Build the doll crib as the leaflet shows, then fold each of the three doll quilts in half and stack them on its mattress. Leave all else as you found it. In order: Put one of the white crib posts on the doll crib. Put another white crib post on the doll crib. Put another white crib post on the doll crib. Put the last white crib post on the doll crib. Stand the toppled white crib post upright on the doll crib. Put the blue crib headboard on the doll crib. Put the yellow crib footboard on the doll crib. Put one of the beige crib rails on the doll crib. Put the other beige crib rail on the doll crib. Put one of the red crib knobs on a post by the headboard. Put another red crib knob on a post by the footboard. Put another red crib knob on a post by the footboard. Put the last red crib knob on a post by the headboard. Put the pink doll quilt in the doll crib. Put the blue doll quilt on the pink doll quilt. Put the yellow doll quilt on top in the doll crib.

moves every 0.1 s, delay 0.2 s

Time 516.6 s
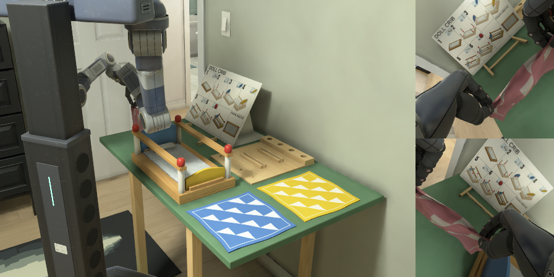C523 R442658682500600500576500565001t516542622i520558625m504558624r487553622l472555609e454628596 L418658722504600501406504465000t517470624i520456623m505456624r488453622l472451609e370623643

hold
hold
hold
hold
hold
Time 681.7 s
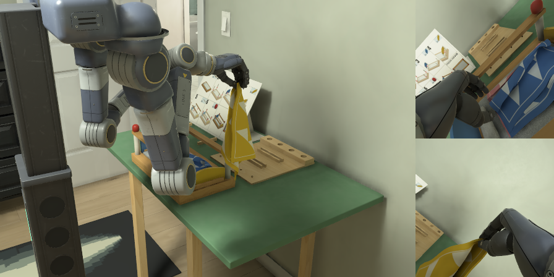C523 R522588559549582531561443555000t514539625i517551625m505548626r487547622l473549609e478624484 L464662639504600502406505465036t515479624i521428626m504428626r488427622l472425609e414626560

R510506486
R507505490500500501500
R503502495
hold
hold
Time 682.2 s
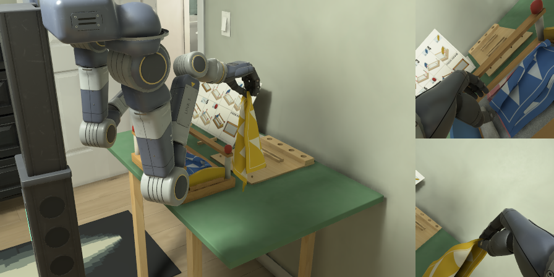C523 R528591552547583530562444555000t514539625i517551625m505548626r487547622l473549609e473626477 L464662639504600502406505465036t515479624i521428626m504428626r488427622l472425609e414626560

hold
hold
R499500499
hold
hold
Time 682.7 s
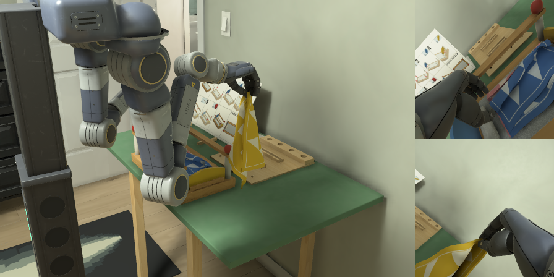C523 R528591552547583530562444555000t514539625i517551625m505548626r487547622l473549609e473626477 L464662639504600502406505465036t515479624i521428626m504428626r488427622l472425609e414626560

hold
hold
hold
hold
hold
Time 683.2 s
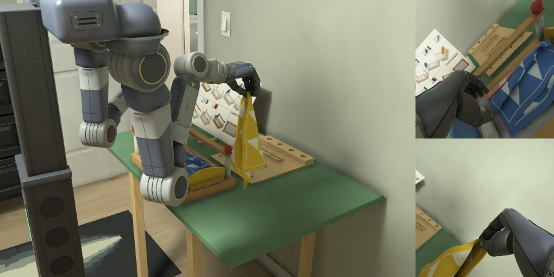C523 R528592552547583530562444555000t514539625i517551625m505548626r487547622l473549609e473626477 L464662639504600502406505465036t515479624i521428626m504428626r488427622l472425609e414626560

hold
hold
hold
hold
hold
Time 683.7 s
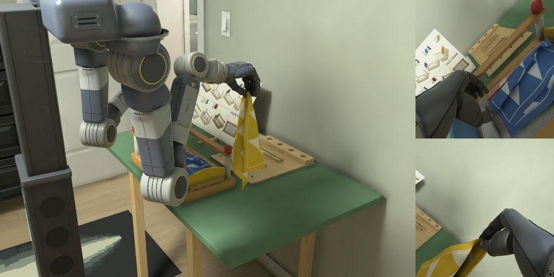C523 R528592552547583530562444555000t514539625i517551625m505548626r487547622l473549609e473626477 L464662639504600502406505465036t515479624i521428626m504428626r488427622l472425609e414626560

hold
hold
hold
hold
hold
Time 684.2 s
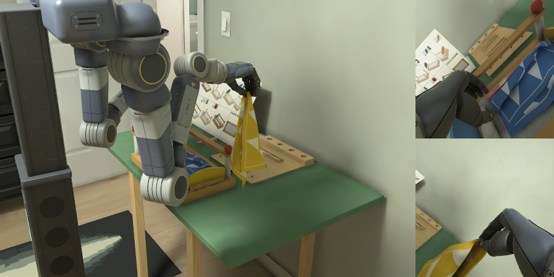C523 R528592552547583530562444555000t514539625i517551625m505548626r487547622l473549609e473626477 L464662639504600502406505465036t515479624i521428626m504428626r488427622l472425609e414626560

hold
hold
hold
Lt500499500i500502500m500502500r500501500l500501500
L501500496t500495500i500506500m500506500r500505500l500505500
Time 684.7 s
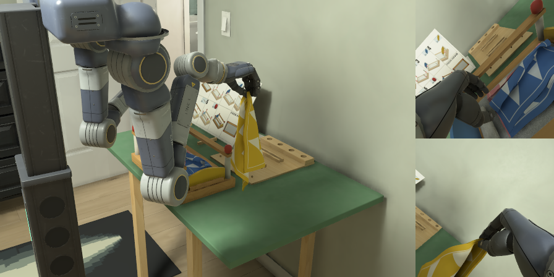C523 R528592552547583530562444555000t514539625i517551625m505548626r487547622l473549609e473626477 L464662639504600502406505465036t515479624i521428626m504428626r488427622l472425609e414626560

L502500493501499499500i500506500r500505500
L504501490501498498500t500495500i500506500m500506500r500505500l500505500
L505502488501498498500t500496500i500506500m500506500r500505500l500505500
L506502486501498498500t500496500i500506500m500506500r500505500l500505500
L507502484501498498500t500496500i500507500m500506500r500505500l500505500
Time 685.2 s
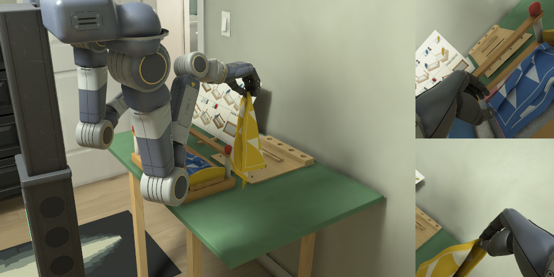C523 R528592552547583530562444555000t514539625i517551625m505548626r487547622l473549609e473626477 L466662636506600503407507463024t515473624i521435626m504435626r488433622l472431609e412626558

L508502484502498498500t500496500i500506500m500506500r500505500l500505500
L507503484502498498500t500495500r500505500l500505500
L507503484501498497500t500495500r500504500l500505500
L507503484501497497500t500495500
L507503484501497498500t500496499i500502499m500501499
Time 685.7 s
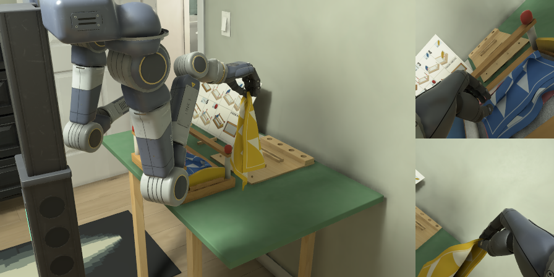C523 R528592552547583530562444555000t514539625i517551625m505548626r487547622l473549609e473626477 L470664628509599506409511460008t515466624i521444626m504444626r488441622l472439609e406624550

L507502484501498498500t499498500i500500499m500500499
L507502485501498498500i500499500
L506503487501498498500m500499500
L504502490501499498500
L502500493501499498500
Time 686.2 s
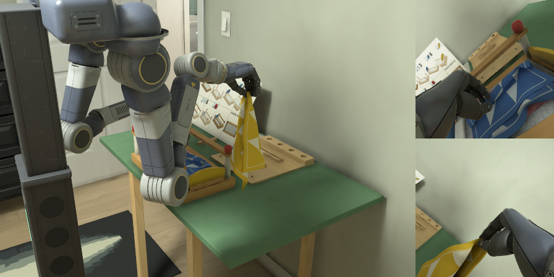C523 R528592552547583530562444555000t514539625i517551625m505548626r487547622l473549609e473626477 L474666620513599508412515456004t515462624i521444625m504444625r488443622l472441609e399622544

L501500496
L500500498
hold
hold
hold
hold
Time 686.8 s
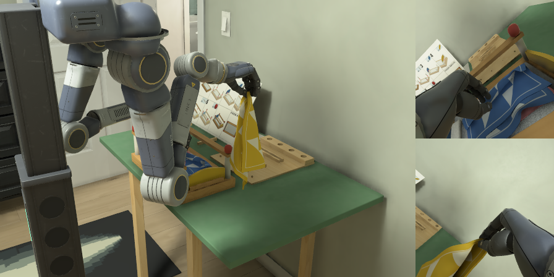C523 R528592552547583530562444555000t514539625i517551625m505548626r487547622l473549609e473626477 L476666617515598509413518455004t515462625i521444626m504444625r488443622l472441609e397621542

L499500500
L499500501
hold
hold
L499499499
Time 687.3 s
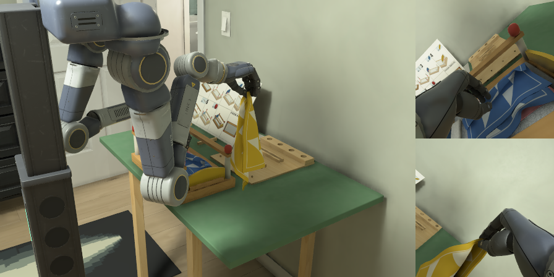C523 R528592552547583530562444555000t514539625i517551625m505548626r487547622l473549609e473626477 L475666618515598509413518455004t515462625i521444626m504444625r488443622l472441609e397621542

hold
L499500499499500501500
L499502498498500503500
L500504498497500505500
L500506498496500507500
L500507498496500507500
L500507498496500506500
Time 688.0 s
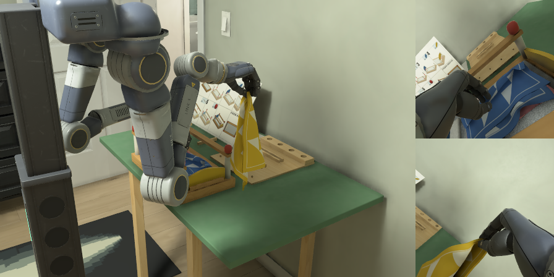C523 R528592552547583530562444555000t514539625i517551625m505548626r487547622l473549609e473626477 L475667617511599506412512454004t515462625i521444626m504444625r488443622l472441609e398621543

L500507498497500505500
L500507498497500504500
L500508499498500503500
L500508499499500502500
L501508499
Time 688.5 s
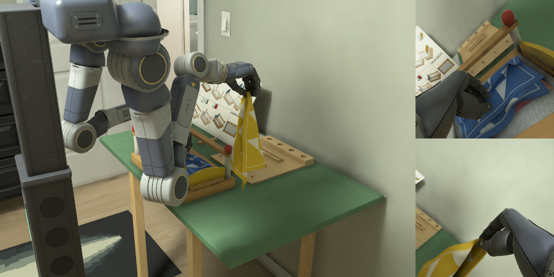C523 R528592552547583530562444555000t514539625i517551625m505548626r487547622l473549609e473626477 L475672616499600499411499454004t515462625i521444626m504444625r488443622l472441609e401623548

L501509500
L502508501
L503504502
L504500503502500498500
L505500503503500496500
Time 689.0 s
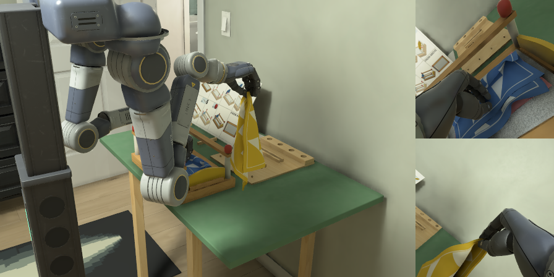C523 R528592552547583530562444555000t514539625i517551625m505548626r487547622l473549609e473626477 L476677616497600498411497454004t515462625i521444626m504444625r488443622l472441609e402624549

L506500503503500494500
L506499503504500493500
L505499503504500493500
L505499503504500494500
L504498502505500494500
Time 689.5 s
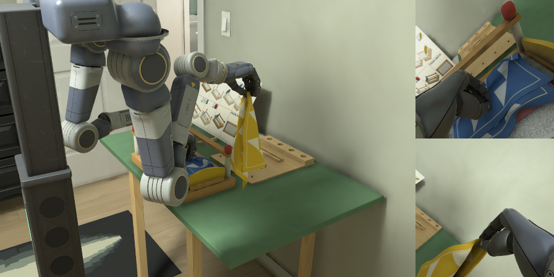C523 R528592552547583530562444555000t514539625i517551625m505548626r487547622l473549609e473626477 L479677619506600503411507454004t515462625i521444626m504444625r488443622l472441609e402624549

L504496502505500493500
L503496502505500492500
L503496502505500493500
L504497502504500493500
L504497503504500493500
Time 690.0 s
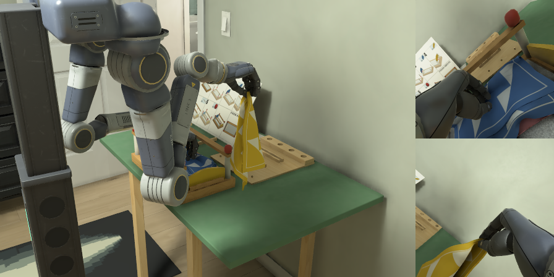C523 R528592552547583530562444555000t514539625i517551625m505548626r487547622l473549609e473626477 L483676621519598512413522455004t515462625i521444626m504444625r488443622l472441609e400623547

L503497503504500494500
L502497502503500496500
L501498501502500498500
hold
hold
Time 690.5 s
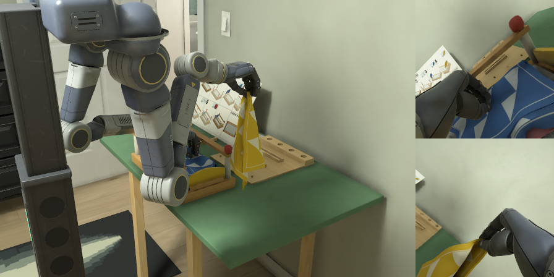C523 R528592552547583530562444555000t514539625i517551625m505548626r487547622l473549609e473626477 L485674623529594519416535457004t515462625i521444626m504444625r488443622l472441609e398622546

L500497498499500500500
L499493498498500502500
L498489497498500504500
L498487497497500505500
L498487494496500505500
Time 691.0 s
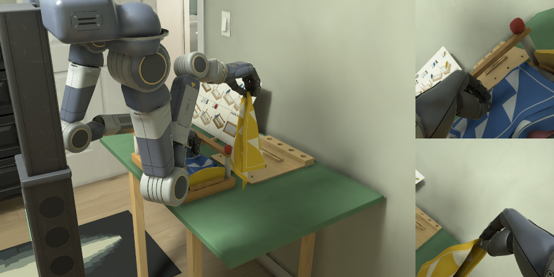C523 R528592552547583530562444555000t514539625i517551625m505548626r487547622l473549609e473626477 L485673622529594518416534457004t515462625i521444626m504444625r488443622l472441609e398622546

L498487490496500506500
L499489486496500507500
L500490485496500506500
L500492484496500506500
L501495483496500506500
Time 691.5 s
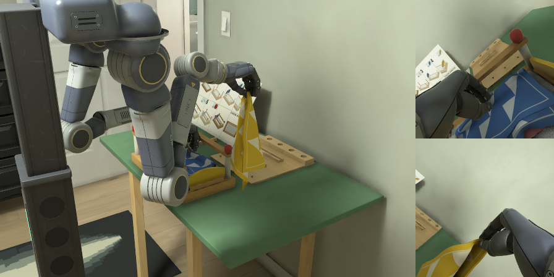C523 R528592552547583530562444555000t514539625i517551625m505548626r487547622l473549609e473626477 L484666618518598511413521455004t515462625i521444626m504444625r488443622l472441609e399622546

L502496483497500505500
L502497484497500504500
L502498483497500504500
L503498483497500505500
L503499483497500504500
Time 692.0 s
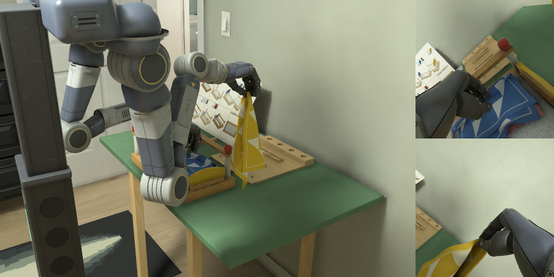C523 R528592552547583530562444555000t514539625i517551625m505548626r487547622l473549609e473626477 L485664609508600505412509454004t515462625i521444626m504444625r488443622l472441609e398622546

L503499485498501503500
L502499488499501502500
L502499492499500501500
L500499495
L500499498
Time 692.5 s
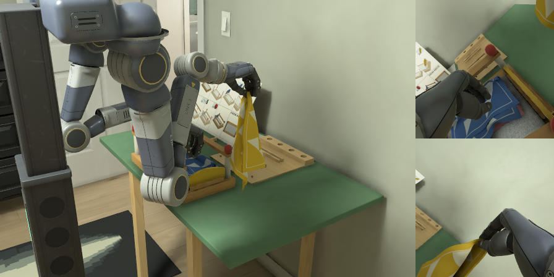C523 R528592552547583530562444555000t514539625i517551625m505548626r487547622l473549609e473626477 L486663600501600501411501454004t515462625i521444626m504444625r488443622l472441609e398622547

hold
hold
L498500500499500502500
L496501501498500503500
L494502501497500504500
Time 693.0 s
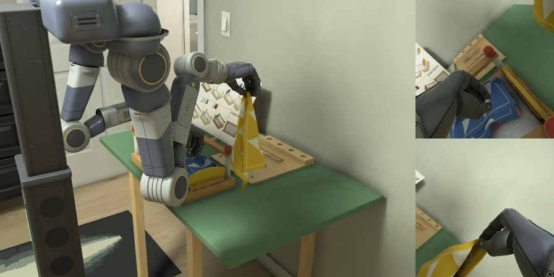C523 R528592552547583530562444555000t514539625i517551625m505548626r487547622l473549609e473626477 L486663599500600500411500454004t515462625i521444626m504444625r488443622l472441609e398622547

L492502501496500506500
L492502501496500506500
L493502501497500506500
L493503501497500506500
L493504501497500505500
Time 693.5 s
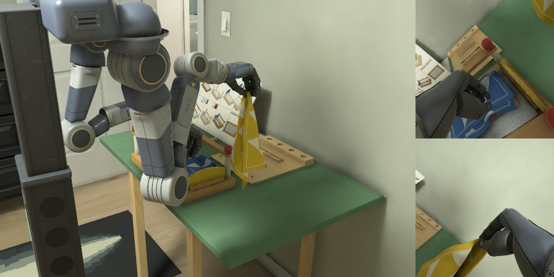C523 R528592552547583530562444555000t514539625i517551625m505548626r487547622l473549609e473626477 L483665600490599493412488454004t515462625i521444626m504444625r488443622l472441609e400624550

L492505501497500505500
L493504501497500504500
L493504501497500504500
L493505501497500505500
L493506501497500504500
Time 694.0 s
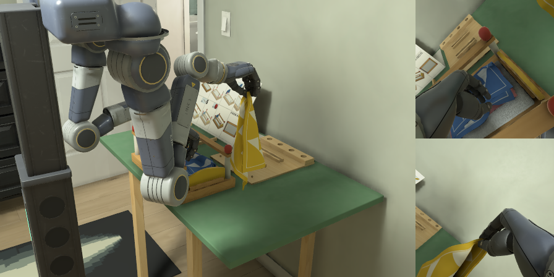C523 R528592552547583530562444555000t514539625i517551625m505548626r487547622l473549609e473626477 L479667601481597488413477455004t515462625i521444626m504444625r488443622l472441609e403625552

L493507501498500504500
L493508501498500503500
L495508500499500502500
L497508499499500501500
L499509499
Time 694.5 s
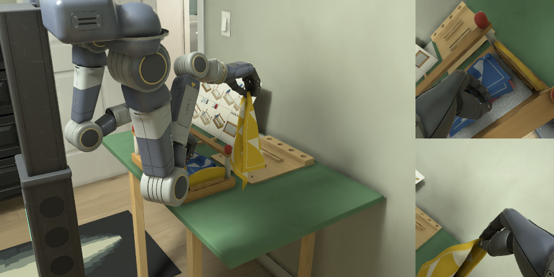C523 R528592552547583530562444555000t514539625i517551625m505548626r487547622l473549609e473626477 L475671601474595483415469457004t515462625i521444626m504444625r488443622l472441609e405625554

L500509499
L500508498
L502506495
L504503492
L505501491
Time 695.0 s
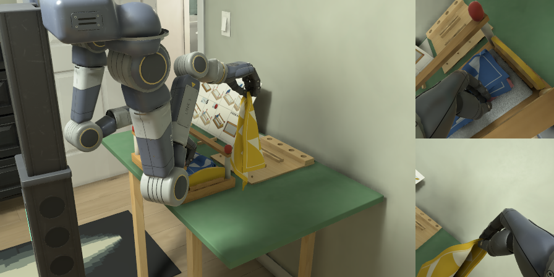C523 R528592552547583530562444555000t514539625i517551625m505548626r487547622l473549609e473626477 L475676601473595482416468457004t515462625i521444625m504444625r488443622l472441609e405625554

L504500491
L504500491
L505500492
L505500492
L505499491
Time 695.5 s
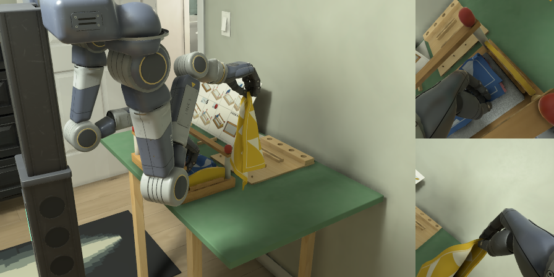C523 R528592552547583530562444555000t514539625i517551625m505548626r487547622l473549609e473626477 L478677596473595482416468457004t515462625i521444626m504444625r488443622l472441609e404625554

L505499491
L504499492
L503499493
L503500495
L501500497
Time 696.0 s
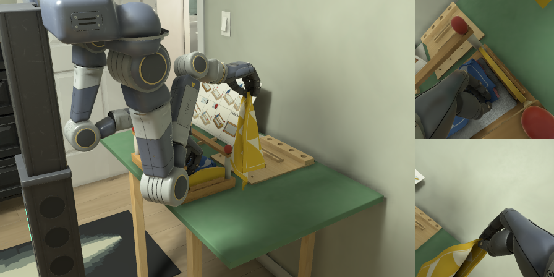C523 R528592552547583530562444555000t514539625i517551625m505548626r487547622l473549609e473626477 L481677592473595482416468457004t515462625i521444626m504444625r488443622l472441609e403625555

hold
hold
L500495501501500500500
L500490503502500499500
L499487505502500497500
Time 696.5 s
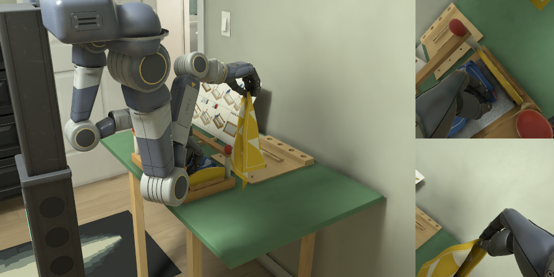C523 R528592552547583530562444555000t514539625i517551625m505548626r487547622l473549609e473626477 L481677591473595483416468457004t515462625i521444626m504444625r488443622l472441609e403625555

L498485508502500495500
L497485512503500494500
L496486516504500494500
L494487519505501493500
L493488521505501493500
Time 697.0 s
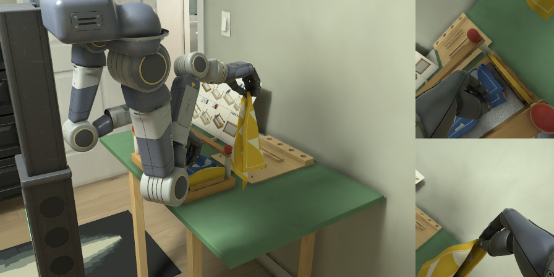C523 R528592552547583530562444555000t514539625i517551625m505548626r487547622l473549609e473626477 L481669596480597487413477456004t515462625i521444626m504444625r488443622l472441609e402624553

L492491522504501494500
L491494522504501494500
L491497521503501495500
L491499521503500496500
L491499521503500496500
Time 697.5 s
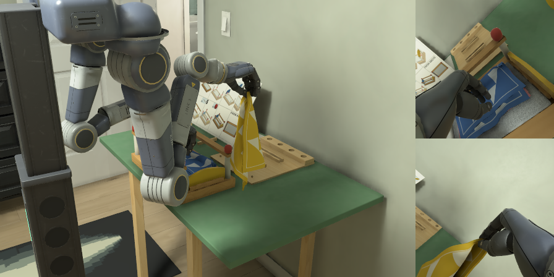C523 R528592552547583530562444555000t514539625i517551625m505548626r487547622l473549609e473626477 L478664609492600495411491456004t515462625i521444626m504444625r488443622l472441609e402624549

L490499521502501496500
L490499521502501497500
L489500521502501497500
L489500522502501497500
L489499521502501498500
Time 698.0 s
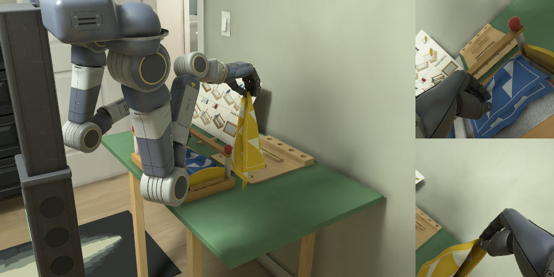C523 R528592552547583530562444555000t514539625i517551625m505548626r487547622l473549609e473626477 L473664621499600500410499457004t515462625i521444626m504444625r488443622l472441609e404624550

L489499519
L490499518501500499500
L491500514
L494500509500501499500
L497499504
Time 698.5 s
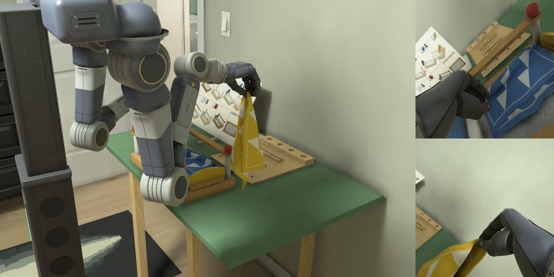C523 R528592552547583530562444555000t514539625i517551625m505548626r487547622l473549609e473626477 L468664632503600502409503458004t515462625i521444626m504444625r488443622l472441609e409625554

hold
L499499499
hold
Lt500504500i500496500m500496501r500496500l500496500
R499499500500498500500 L500496498t500513500i500488500m500488501r500488500l499488500
R499498500500497500500 L500492498499500499500t500520500i500480500m500485500r500482500l499482500
R499497500500495500500 L501487497497500498500t500517500m500484500l500487500
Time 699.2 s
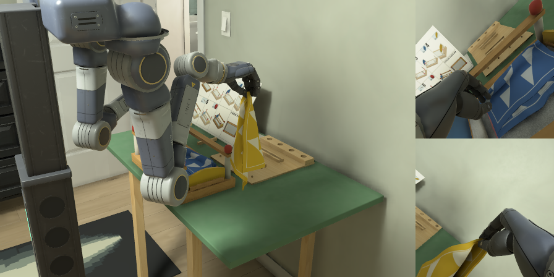C523 R528592552547583530562444555000t514539625i517551625m505548626r487547622l473549609e473626477 L466664634503600502409504459006t515463625i521443625m504443625r488442622l472440609e411626555

R498497501500493500500 L501483496497500498500r500491500l501490500
R498496502500492500500 L501479495496500497500
R498495503500491500500 L502476494495500496500
R498494503500490500500 L504475493495500496500
R498494503501489500500 L505476492495500496500
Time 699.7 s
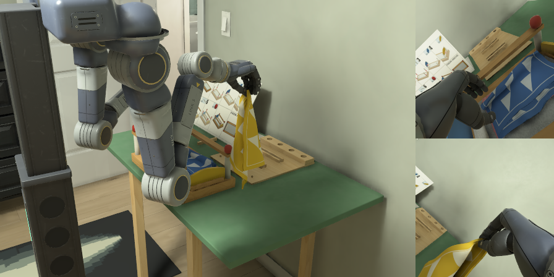C523 R528590553543583535556445562000t514540625i517551625m505548626r487547622l473549609e474625477 L467657632507600497409505459046t515483625i521423626m504423626r488423622l472421610e412626557

R498495503501489500500 L505478490495500496500
R498495502500490500500 L506480489494499496500
R498496502500491500500 L507482488492499496500
R498496503500491500500 L507485488490499495500
R499496503500491500500 L507486488490499495500
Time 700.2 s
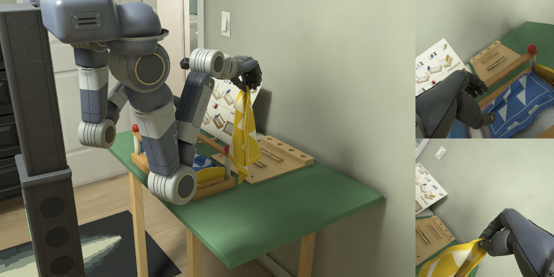C523 R527588556536583543542445572000t514540625i517551625m505548626r487547622l473549609e478625478 L471644628514598487410508457046t515484625i521423626m504423626r488423622l472420610e414626560

R498496503500492500500 L508487488490499496500
R498496502501492500500 L509489486490500495500
R498495502501491500500 L509489485490500495500
R498495502500491500500 L509489484491499495500
R498496502500492500500 L510490484491499495500
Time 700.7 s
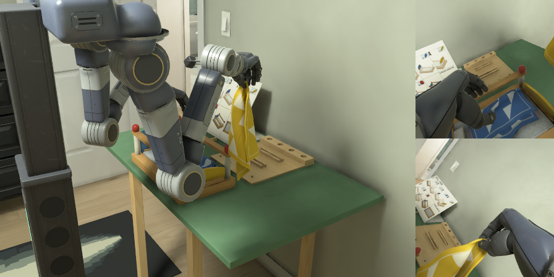C523 R526586558528583548530444578000t513540625i517551625m505548626r487547622l473549609e483623480 L476636620523592469411507455046t515484625i521423626m504423626r488423622l472420610e415626563

R498496502500492500500 L510491484490499496500
R499495502500491500500 L510490484490499496500
R499496503500491500500 L510490484490499495500
R498496503500492500500 L510490484490499495500
R498496502500492500500 L509490485490499495500
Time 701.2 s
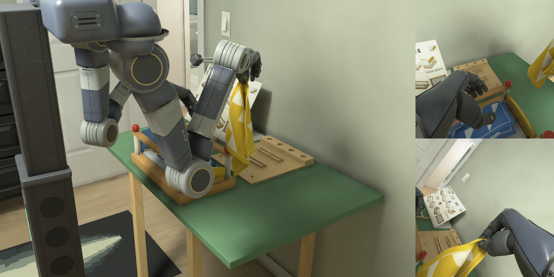C523 R525584560520583552516445582000t513540625i517551625m505548626r487547622l473549609e488621481 L482631611531583453412506452046t515484625i521423626m504423626r488423622l472420610e415626562

R498495502501491500500 L509490485491499495500
R498495503501491500500 L510491484491499495500
R498496503500492500500 L510491483490499495500
R498496503500492500500 L510490484490499496500
R499495503500491500500 L510490484490499496500
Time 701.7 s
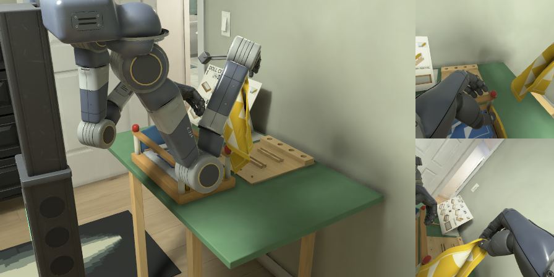C523 R524581562511583555503444583000t513540625i517551625m505548626r487547622l473549609e494619483 L488625602539569439414504449046t515484625i521423626m504423626r488423622l472420610e413626560

R499495503500491500500 L510491484490499495500
R498496502500492500500 L509491484491500495500
R498496502501492500500 L509491485491500495500
R498496502500493500500 L508492486492499496500
R498497502500494500500 L506494488493499497500
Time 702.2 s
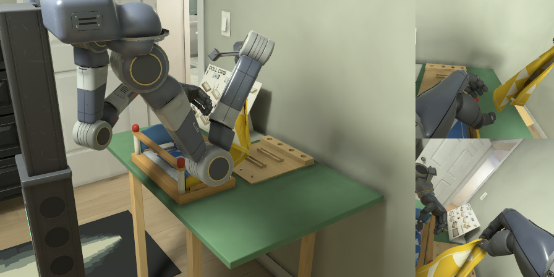C523 R523579564502583556489445582000t513540625i517551625m505549626r487547622l473549609e500616485 L494619593545553428415502448046t515484625i521423626m504423626r488423622l472420610e410626557

R498498502500495500500 L505495491495499497500
R499498501500497500500 L503496494497499498500
L501498496498500499500
L500499498
hold
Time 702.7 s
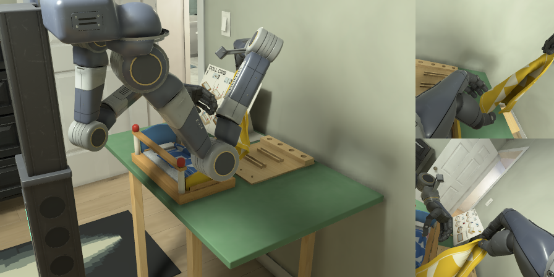C523 R523578566496583556481444581000t513540625i517551625m505549626r487547622l473549609e503613487 L498616587549542423416500446046t515484625i521423626m504423626r488423622l472420610e408625555

hold
hold
hold
hold
hold
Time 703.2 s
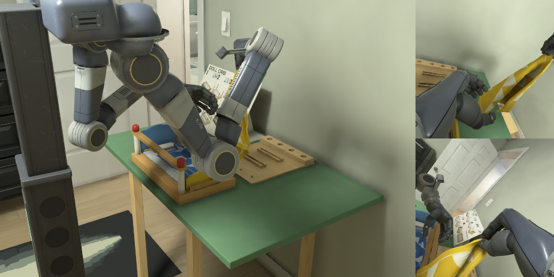C523 R523578566496583556481444581000t513540625i517551625m505549626r487547622l473549609e503613487 L498615587549541423416500447046t515484625i521423626m504423626r488423622l472420610e408625555

hold
hold
hold
hold
hold
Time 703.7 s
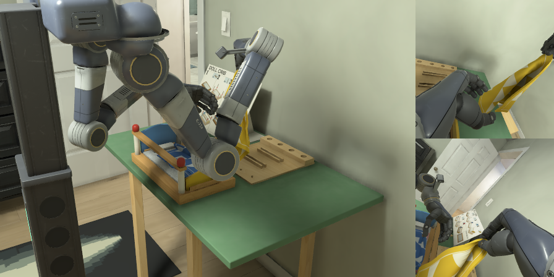C523 R523578566496583556481444581000t513540625i517551625m505549626r487547622l473549609e503613487 L498615587549541423416500446046t515484625i521423626m504423626r488423622l472420610e408625555

hold
hold
hold
hold
hold
